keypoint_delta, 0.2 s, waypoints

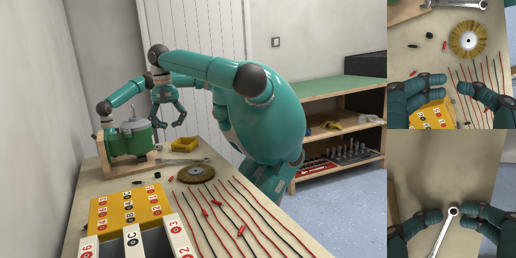R -440 478 1264, 0 100 1, -40 -1 92, 23, tips 0 -20 130, 12 20 130, -12 19 131. L -112 263 905, 0 100 0, 100 0 -7, 14, tips 0 16 130, 12 -15 131, -12 -15 131. Base. Camera 1282, -3 29 96, 99 12 0

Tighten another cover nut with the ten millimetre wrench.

R500505500502500496498500504t500499500i500500500m500500500 L500500500496500501505500500t500499500i500500500m500500500 B500500500
